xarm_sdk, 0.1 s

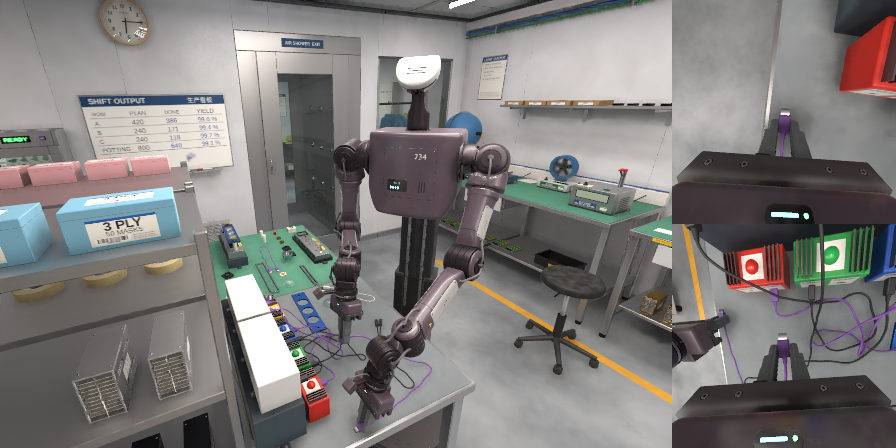R 426 -90 124, 26 7 -96, -56 -80 -20, 16. L 576 36 14, 20 -14 -97, -57 -82 0, 16. Base. Camera 1120 245 790, -83 -42 -36, -45 89 -2
right.set_servo_cartesian([426.4, -90.5, 124.1, -168.0, -9.8, -36.7])
right.set_gripper_position(123)
left.set_servo_cartesian([576.1, 35.6, 14.4, 179.9, -14.3, -34.7])
left.set_gripper_position(123)
base.move(0.0, 0.0, 0.0)

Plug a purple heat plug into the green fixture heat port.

right.set_servo_cartesian([424.7, -93.6, 141.3, -166.8, -11.4, -34.9])
right.set_gripper_position(0)
left.set_servo_cartesian([576.2, 35.7, 31.4, 180.1, -14.5, -33.2])
left.set_gripper_position(0)
base.move(0.0, 0.1, 0.0)
